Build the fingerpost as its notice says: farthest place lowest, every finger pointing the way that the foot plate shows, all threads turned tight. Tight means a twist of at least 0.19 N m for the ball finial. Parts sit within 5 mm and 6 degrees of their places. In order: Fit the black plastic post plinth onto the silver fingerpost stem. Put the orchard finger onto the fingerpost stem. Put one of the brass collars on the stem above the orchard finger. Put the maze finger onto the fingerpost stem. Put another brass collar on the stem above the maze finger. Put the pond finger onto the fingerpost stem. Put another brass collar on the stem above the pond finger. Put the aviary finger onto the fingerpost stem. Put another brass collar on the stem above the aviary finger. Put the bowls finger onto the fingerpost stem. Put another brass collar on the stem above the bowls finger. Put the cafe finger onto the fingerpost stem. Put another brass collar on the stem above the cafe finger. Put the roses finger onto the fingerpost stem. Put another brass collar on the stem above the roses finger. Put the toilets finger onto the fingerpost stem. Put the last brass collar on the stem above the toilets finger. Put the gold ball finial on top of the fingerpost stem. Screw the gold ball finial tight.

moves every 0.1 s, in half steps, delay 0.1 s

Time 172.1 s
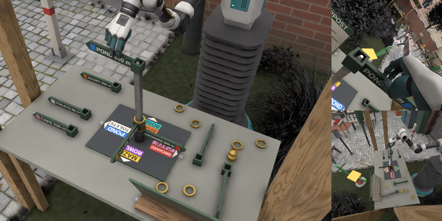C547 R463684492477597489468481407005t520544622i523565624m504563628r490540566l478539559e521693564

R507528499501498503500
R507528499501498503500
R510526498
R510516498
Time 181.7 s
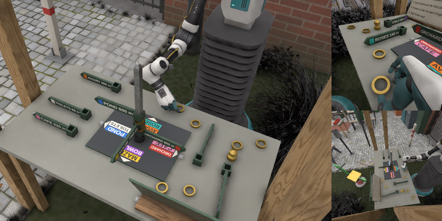C547 R528794530554583513524500403038t515510614i515583615m506543574r490540566l478539559e538747612

R515518505502500501500
hold
hold
hold
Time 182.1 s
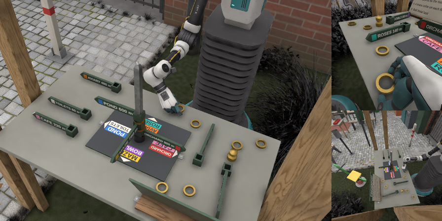C547 R530798530554583514524500403038t515511614i515583614m506543574r490540566l478539559e540748612

R504504500t501505493i501495493
R504508500
R502506501t500505494i500496494
R500500500t500504498i500496499
Rt500505499i500495500
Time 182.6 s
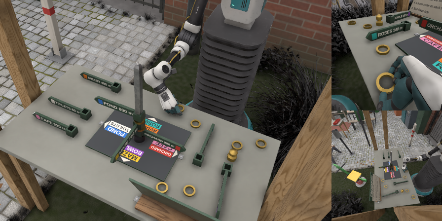C547 R530799530554583514524500403030t516516607i516578607m506543574r490540566l478539559e540748612

Rt500502500i500498500
Rt500506499i501495498m500500498r500500498l501500498
Rt500509498i501491497m500500497r500500497
Rr500500497l501501497
Rt501510497i502490497m500500497r500500497
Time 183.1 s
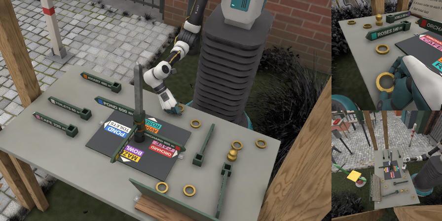C547 R530799530554583514524500403027t516518607i516576607m506543571r490540564l479539557e540748612

Rt501510498m500500497r500500497l501500498
Rm500500497r500500497l500500498
Rm500500497r500500497l500500498
R501496498
Rm500500497r500501497l500501498
hold
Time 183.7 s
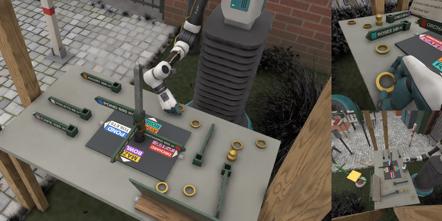C547 R530799530554583514524501403027t517518607i517576607m506543566r491540559l479540554e540748611

hold
R500466500m500501498r499501499l500501498
R498434499
R492406494500504500500
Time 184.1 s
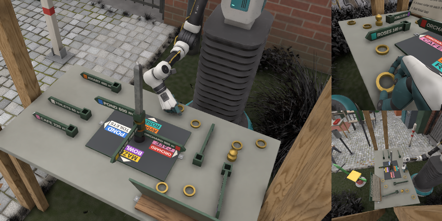C547 R529796530554583514524500403027t516518607i517576607m506544563r490541557l478541552e539748612

R488396487500506500500m500501499r500501499
R479388480500510500500
R472386475502514501500
R469388473503516499500
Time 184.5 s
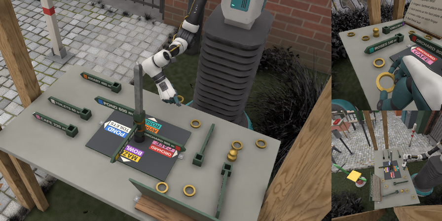C547 R526775527555583510518500402028t516518607i517576607m506545562r490542556l478542551e535746611

R467388472503518499500
R463388475502522501500
R460388478500526500500
R457390479500530500500
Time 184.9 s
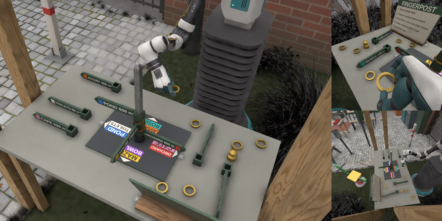C547 R518753521555583504504502400028t516518607i517576607m506545562r490542556l478542551e527741606

R454390479499532502500
R453390483499536502500
R451392487501538503500
R449394486501538503500
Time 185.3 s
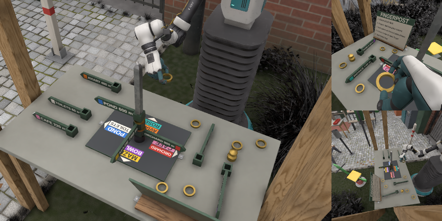C547 R508731517554583491481502402028t516518607i517576607m506545562r490542556l478542551e519735602

R447394485499538502500
R445394484499536502500
R445396484499532502500
R445396479499528502500
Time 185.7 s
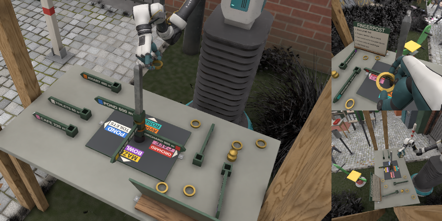C547 R496710513549584477456501410028t516518607i517576607m506545562r490542556l478542551e513725593

R447398476497522501500
R450398466497520501500
R453402456497518501500
R464410437498518499500
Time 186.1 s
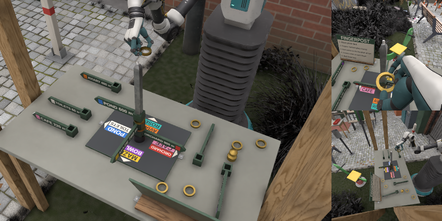C547 R485690507545584468442500418028t516518607i517576607m506545562r490542556l478542551e510709581

R478424420498518499500
R495444403498518499500
R507466401499518502500
R513492415499514502500
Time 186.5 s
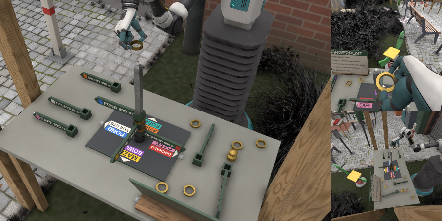C547 R480677490542583463433501426028t516518607i517576607m506545562r490542556l478542551e516692567

R514510440499510502500
R509512469499506502500
R505504489499504502500
R503498499
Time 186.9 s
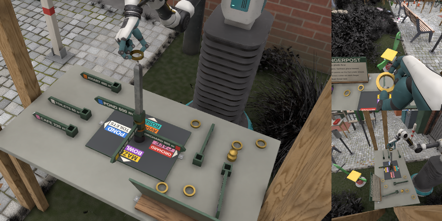C547 R481678479539583460428500430028t516518607i517576607m506545562r490542556l478542551e521689563

hold
hold
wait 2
R505496503
hold
